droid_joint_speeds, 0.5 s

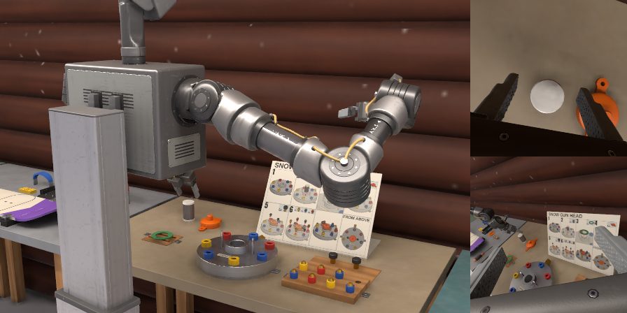R joints -16 68 53 109 -66 38 -105, 434 -472 535, 60 76 -23, 76 -64 -14, 110. L joints 80 38 -124 82 -31 -28 -39, 629 364 111, 49 9 -87, 18 -98 0, 73. Torso joints 928. Base. Camera -961 -1136 788, 76 60 -23, 62 -79 -1

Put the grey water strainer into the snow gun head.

[0.00, 0.00, 0.00, 0.00, 0.00, 0.00, 0.00, 0.00, -0.08, -0.03, 0.00, -0.05, 0.07, -0.03, -0.02, 0.34, 0.000, 0.000, 0.000, 0.000]
